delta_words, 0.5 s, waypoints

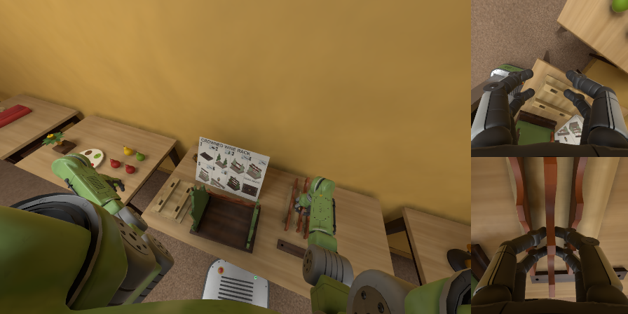R 356 832 296, 0 100 0, 92 0 -39, 4, tips 19 -8 144, 18 12 146, -18 12 145, -18 -9 145. L -564 700 310, 0 100 0, -15 0 99, 51, tips 18 33 147, 18 -34 147, -18 -34 147, -18 34 147. Base. Camera 915, 0 79 62, 100 0 0

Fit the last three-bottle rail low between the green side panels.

R left 50 up 70 cw 7 close 4t500540467i500445442m500445442r500553444 L left 1 near 1 open 1t500500500i500499500m500499500r500501500 B500499500
